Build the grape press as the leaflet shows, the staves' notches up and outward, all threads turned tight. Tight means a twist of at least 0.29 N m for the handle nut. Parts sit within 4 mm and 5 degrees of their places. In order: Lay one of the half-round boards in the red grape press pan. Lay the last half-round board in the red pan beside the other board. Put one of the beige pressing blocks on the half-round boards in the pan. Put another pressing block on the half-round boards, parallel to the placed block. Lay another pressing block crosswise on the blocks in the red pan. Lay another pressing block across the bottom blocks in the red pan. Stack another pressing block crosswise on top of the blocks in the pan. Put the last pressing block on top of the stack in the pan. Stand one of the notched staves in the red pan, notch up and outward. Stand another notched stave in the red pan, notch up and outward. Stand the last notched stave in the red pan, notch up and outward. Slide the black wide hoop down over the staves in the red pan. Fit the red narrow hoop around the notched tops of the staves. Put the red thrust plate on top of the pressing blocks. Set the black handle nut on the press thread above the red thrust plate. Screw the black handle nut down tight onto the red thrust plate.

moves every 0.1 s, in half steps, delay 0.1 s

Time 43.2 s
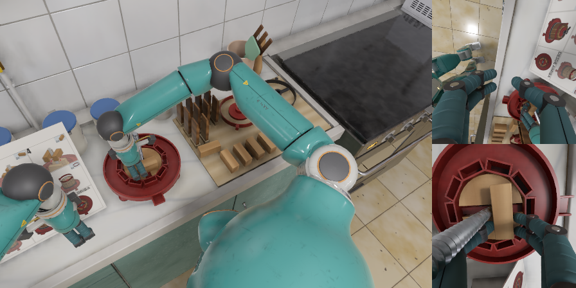C554 R455704374511599513545507411028t500477645i512522646m488523646e515622392 L434672315503600508437496578022t500520645i512481647m488481646e415614237

R500432500m500499500
R500414500t500499500i500501500
R500400500i500502500m500500501
R502398500t500498500m500501500
R502398500m500501500
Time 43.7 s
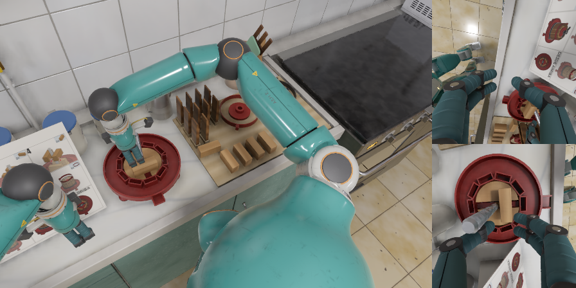C554 R455683374510599513545507411029t500477645i512523646m488522646e518613391 L434672315503600508437496578022t500520645i512481647m488481646e415614237

R504406500500498500500m500501500e514452488
R517430508498492500500
R534462516496484500500
R559498525492474499500
R577524533490466499500
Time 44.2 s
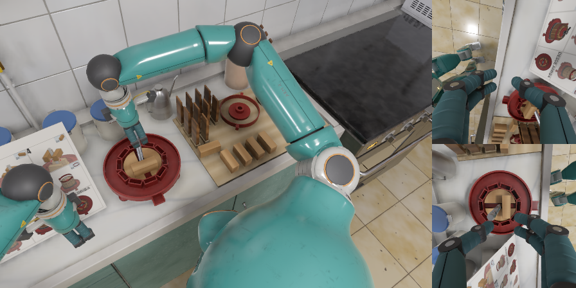C554 R460664376509599512552505415031t500476645i512524646m488523646e524603391 L434673315504600508437496578022t500520645i512481647m488481646e415614237

R588540539490462499500
R590542539490460501500
R592540539490460501500
R590540539490460501500e601520534
R590542541490458501500e600518524
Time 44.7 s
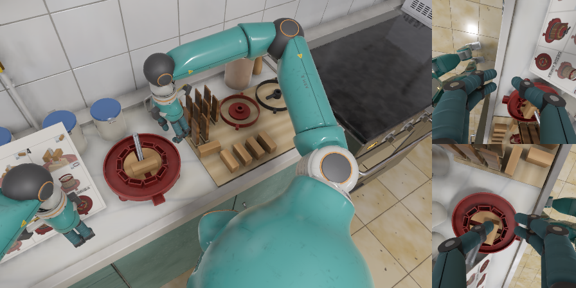C554 R484675386506600505579498439031t500476645i512524646m488523646e548608406 L434672315504600509437496578022t500520645i512481647m488481646e415614237

R592542541490458501500
R592538539492460503500
R590542539492460503500
R590542539491458505500
R590540539491458505500
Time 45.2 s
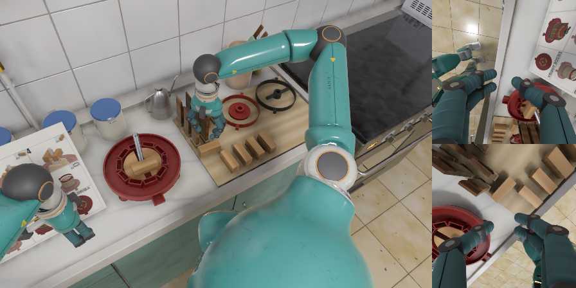C554 R506685396503600498595496469031t500476645i512524646m488523646e577614410 L434672315504600508437496578022t500520645i512481647m488481646e415614237

R592540541493460505500
R590540541493460505500
R590540539493458505500
R592542539493458507500
R592540539493458507500
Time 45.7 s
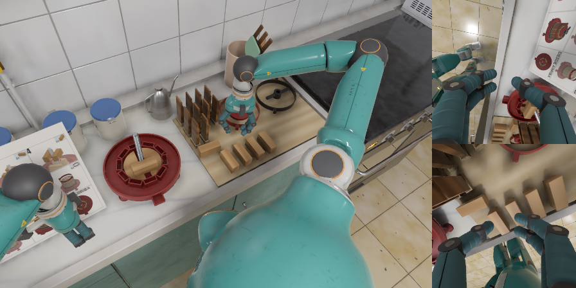C554 R533697407500599489599501511031t500476645i512524646m488523646e602617403 L434672315504600509437496578022t500520645i512481647m488481646e415614237

R590540539493460507500
R586538539495462509500
R576534535495464509500
R557526525497472506500
R538518517498480504500
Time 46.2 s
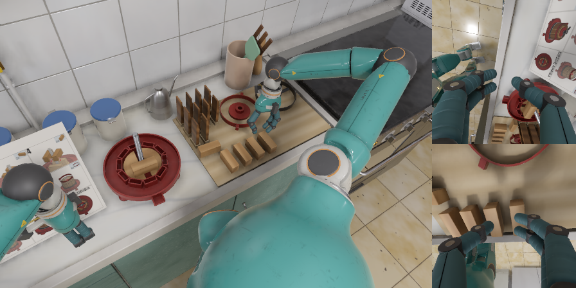C554 R556707416496598482589511543031t500476645i512524646m488523646e616616394 L434672315503600509437496578022t500520645i512481647m488481646e415614237

R519510508
hold
R500500500
hold
R500502500t500497500i500503500m500503500
R500514500
R500528500502500500500i500502500
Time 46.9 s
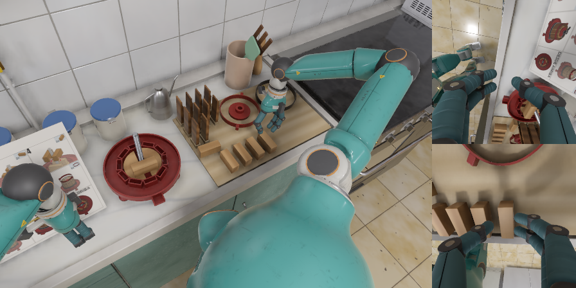C554 R560709418496598481586513549032t500475645i512524646m488524646e617616393 L434672315503600508437496578022t500520645i512481647m488481646e415614237

R498534500
R498532500
R500528500
R502522500
R500512500
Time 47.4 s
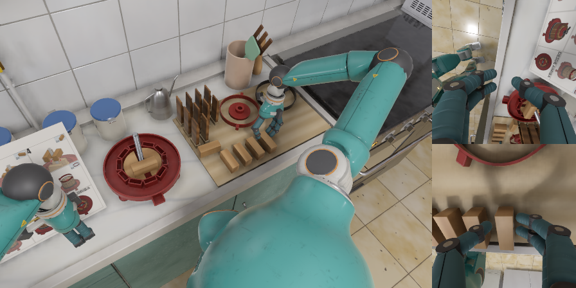C554 R559717418496598482586512549037t500473645i512526647m488526646e615618396 L434672315503600508437496578022t500520645i512481647m488481646e415614237

R500504500
hold
hold
Rt500503500i500496500m500497500
Ri500495500m500496500
Rt500504500i500495500m500496500
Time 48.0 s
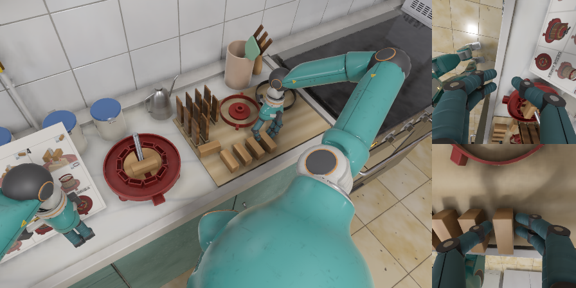C554 R560718418496598482586512549034t500474645i512525647m488525646e614618396 L434672315503600508437496578022t500520645i512481647m488481646e415614237

Rt500504500i500495500m500496500
Ri500495500m500496500
Rt500501500i500495500m500496500
Rt500499501i500501500m500499501
Rt500509497i500493497m500494498
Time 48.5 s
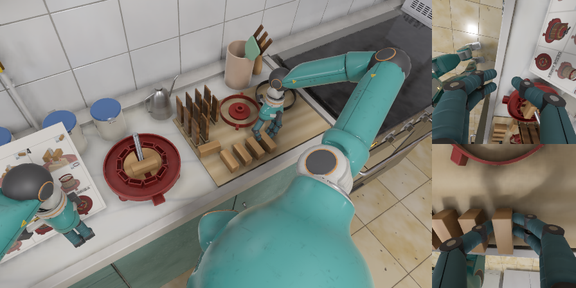C554 R560718418496598482586512549026t500477645i512520647m488520646e614618396 L434672315503600508437496578022t500520645i512481647m488481646e415614237

Rt500520492i500486494m500487495
Rt500527488i500480492m500481492
R500496500t500525489
R500480500i500480492m500481492
R498460500500498500500
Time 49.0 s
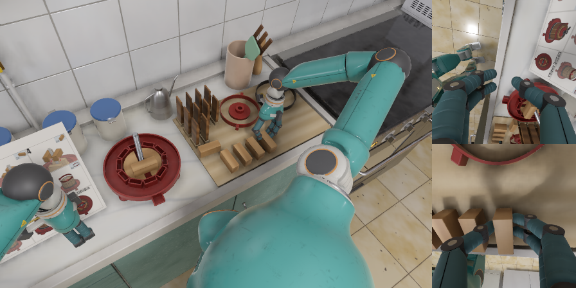C554 R560718418496598482586512549022t500480644i512519646m488519646e614618396 L434672315503600508437496578022t500520645i512481647m488481646e415614237

R490446497500496500500
R479438493500492500500
R455440487502482500500
R432446480504474500500
R414446476504468500500
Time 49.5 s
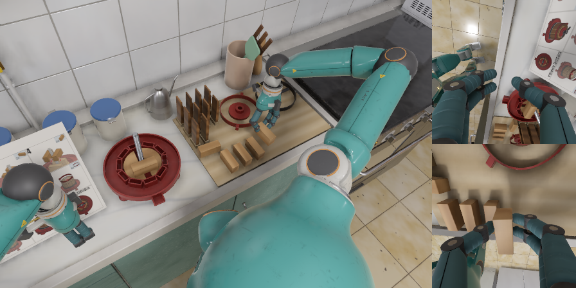C554 R553703416498599483581512558022t500480644i512519646m488519646e616616394 L434672315503600508437496578022t500520645i512481647m488481646e415614237

R408444475504464500500
R407444473502462500500e433498538
R407444473502464500500e425492537 Le500500502
R404442474502464500500
R407450473502464498500
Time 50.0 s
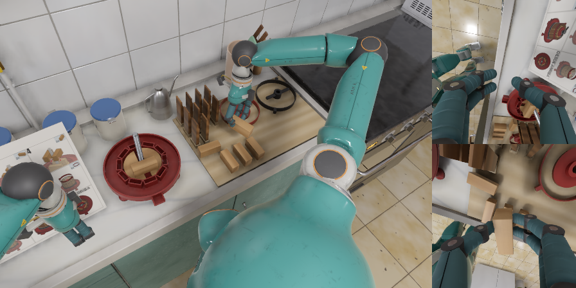C554 R528688409503599486558510581022t500480644i512519646m488519646e601616403 L434673315503600508437496578022t500520645i512481647m488481646e415613237

R406438475502464500500
R409442471500464500500
R407444473500464500500
R406446475502464498500
R405448472502462498500e394480495
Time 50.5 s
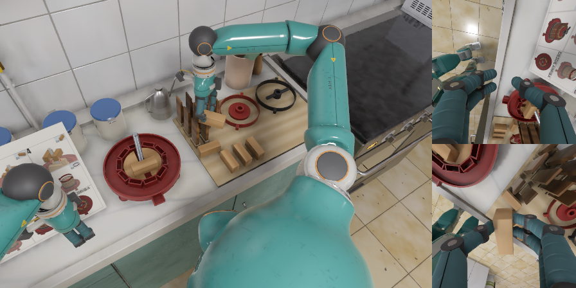C554 R502672402508599489527508596022t500480644i512519646m488519646e576614410 L434672315503600508437496578022t500520645i512481647m488481646e415614237

R405450472500462498500e393478485
R401456472500462498500e390484479
R399466472498460498500e387492472
R397480471498460498500e385500464
R393484469500460498500e385502452
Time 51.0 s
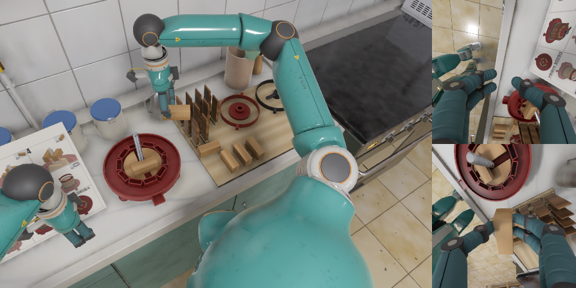C554 R476661395513599493491509599022t500480644i512519646m488519646e546610405 L434673315504600508437496578022t500520645i512481647m488481646e415614237

R393492469500458498500e382506439
R399502472498460498500
R416516478498468498500
R439536485498478498500
R467564492500488500500
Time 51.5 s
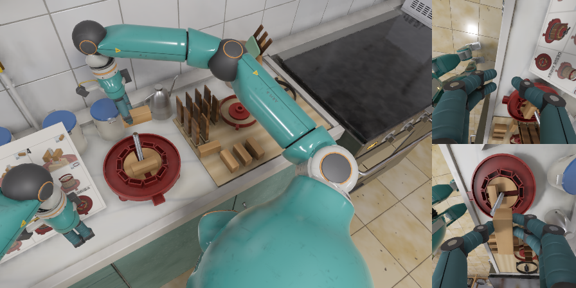C554 R450662388518598496459511590022t500480644i512519646m488519646e516612390 L434672315503600508437496578022t500520645i512481647m488481646e415614237

R488588499
R500604502
R502606502
R500588500
R498570500
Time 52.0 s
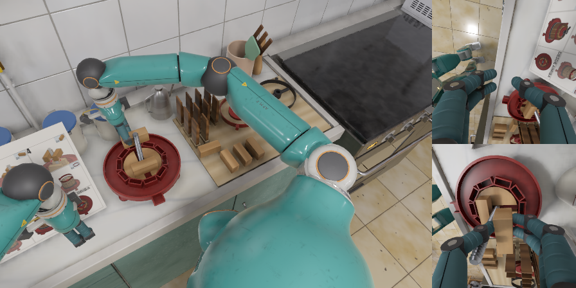C554 R448687388518598497456511589022t500480644i512519646m488519646e512624390 L434672315503600508437496578022t500520645i512481647m488481646e415614237

R500550500
R500538500
R500520500
hold
hold
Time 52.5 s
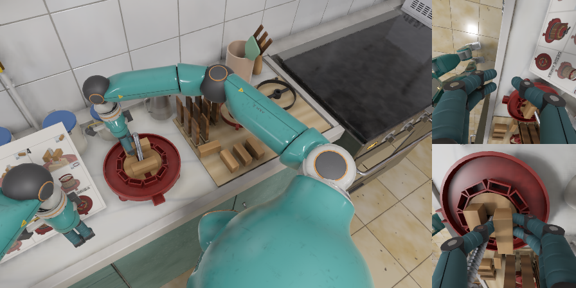C554 R448697388518598497456511589022t500480644i512519646m488519646e511631391 L434672315503600508437496578022t500520645i512481647m488481646e415614237

hold
R500510496502500502500
R503522492506500503500
R503528492506500503500
R503524494504502502500
R502518496502502502500
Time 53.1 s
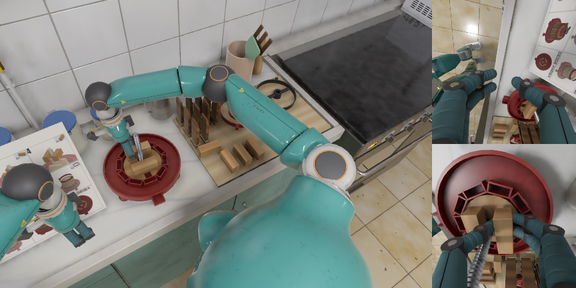C554 R448701386516599500455507589022t500480644i512519646m488519646e512632392 L434672315503600508437496578022t500520645i512481647m488481646e415614237

R500514500
hold
hold
hold
hold
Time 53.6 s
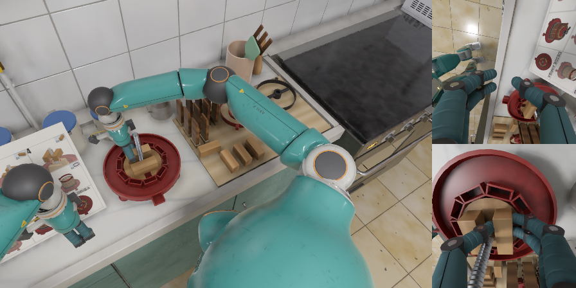C554 R448704386515599501456506590022t500479644i512518646m488519646e513634392 L434672315503600509437495578022t500520645i512481647m488481646e415614237

Rt500518493i500485495m500486495
Rt500506498i500495499m500495499
Rt500499500i500501500m500501500
Rt500498500i500502500m500502500
Ri500502500m500502500
hold
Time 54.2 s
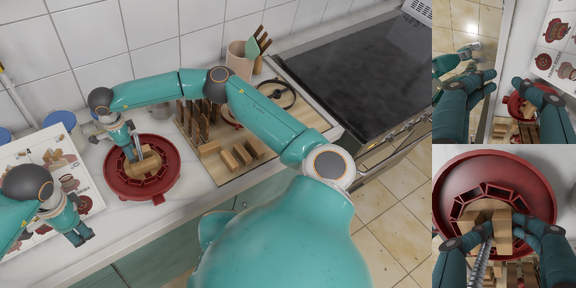C554 R448704386515599501456506590027t500476645i512520646m488520646e513634392 L434673315504600508437496578022t500520645i512481647m488481646e415614237

R500498500m500501500
R500490500
R500480500
R500476500
R500478500
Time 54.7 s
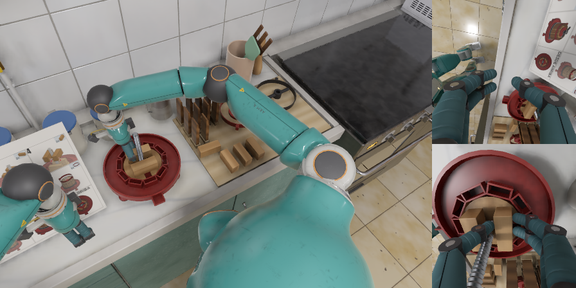C554 R448702386515599501456506590028t500476645i512521646m488521646e513633392 L434672315503600508437496578022t500520645i512481647m488481646e415614237

Ri500502500m500501500
R500496500m500502500
Rt500499500i500502500
Rt500499501m500502501
R500496498t500495501i500505501m500505501
R500478498t500487500i500514500m500513500
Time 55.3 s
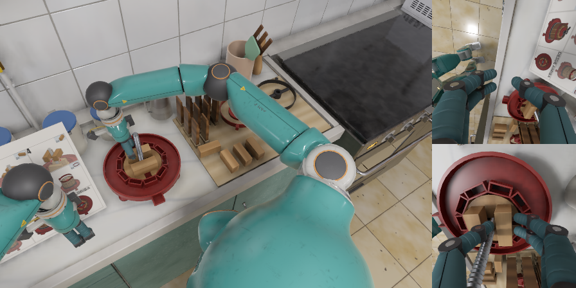C554 R448699386515599501456506590031t500475645i512523646m488524646e513631392 L434672315503600508437496578022t500520645i512481647m488481646e415614237

R500456498t500479500i500521500m500521500
R500428498t500475500i500525500m500525500e505454495
R500406500
R500392500
R502392500
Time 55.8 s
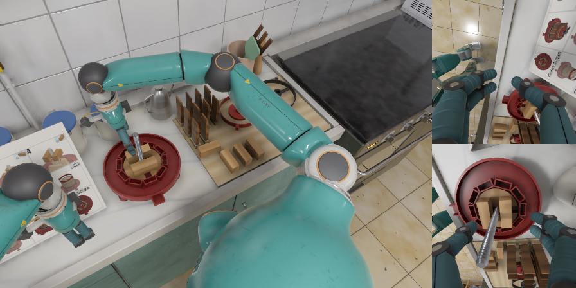C554 R448681386515599501456506590086t500448646i512550647m488551647e514622391 L434672315503600509437495578022t500520645i512481647m488481646e415613237

R508406501
R520428502500498502500
R547470508499498506500
R575506513497498508500
R595532516497498508500
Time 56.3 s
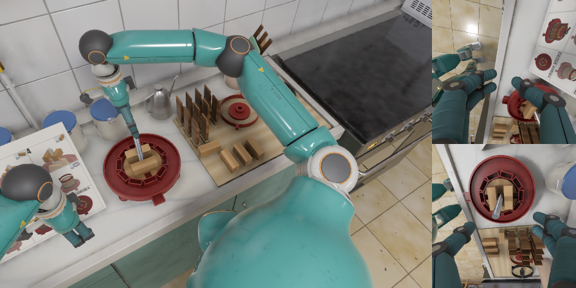C554 R455664387512599501455505589089t500446646i512552647m488552647e520612393 L434673314504600509437496578022t500520645i512481647m488481646e415614237

R601538516497498510500
R605542515495498509500
R605542515495498509500e622510541
R603542514495498511500
R605542515497498512500
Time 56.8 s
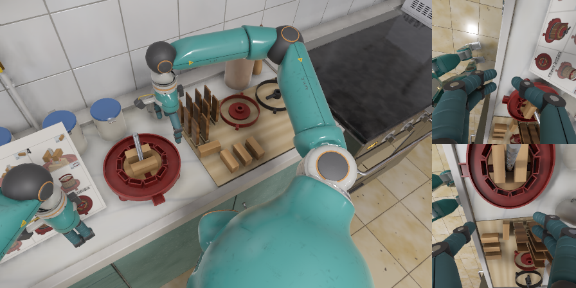C554 R480674391504600498453504588089t500446646i512552647m488552647e551615408 L434672315504600509437496578022t500520645i512481647m488481646e415614237

R607544517497498510500
R603542516497498510500
R603542516495498509500
R605542517495496509500
R605544517497496510500
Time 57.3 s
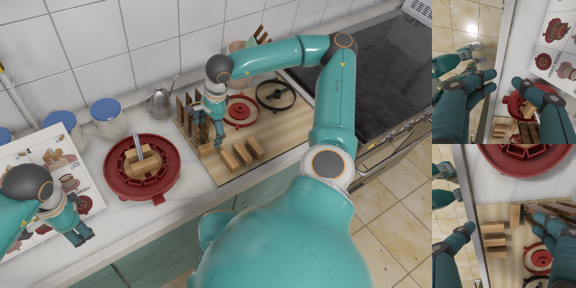C554 R508685394493600494451502587089t500446646i512552647m488552647e585618409 L434672315504600509437496578022t500520645i512481647m488481646e415614237

R605544515497498510500
R599542514497498510500
R589542515497498508500
R563552512499500506500
R535560506500500504500
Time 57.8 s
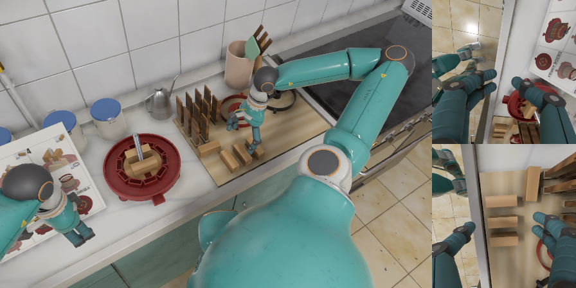C554 R535697398484598490449500586089t500446646i512552647m488552647e614615395 L434672315504600509437496578022t500520645i512481647m488481646e415614237

R514556504
R504544502
R500524500
R500508500
hold
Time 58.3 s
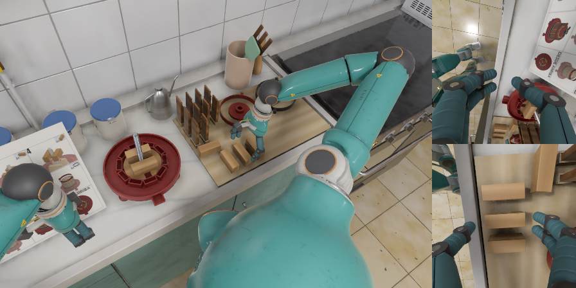C554 R539709399482598490449499586089t500446646i512552647m488552647e615616395 L434672315503600508437496578022t500520645i512481647m488481646e415614237

hold
R498514502498498500500
R496528502
R496534502
R498534502500498500500
R498528502
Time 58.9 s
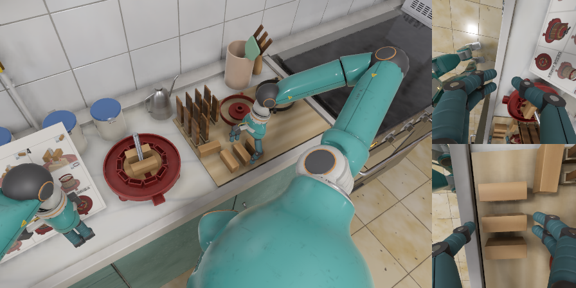C554 R539714399482598489448500586089t500446646i512552647m488552647e613618397 L434672315503600508437496578022t500520645i512481647m488481646e415614237

R500522500
R500512500
hold
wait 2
Rt500511500i500492500m500492500
Rt500515500i500489500m500488500
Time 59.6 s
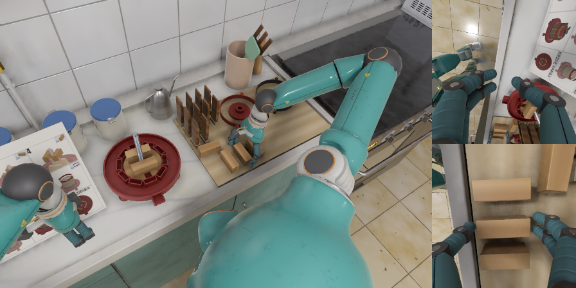C554 R539719399482598489447500585089t500446646i512552647m488552647e611620399 L434672315503600508437496578022t500520645i512481647m488481646e415614237

Rt500512500i500489500m500488500
Rt500495500i500500499m500501500
Rt500505500i500493500m500493500
Rt500518498i500485499m500485499
Rt500528495i500480498m500480497
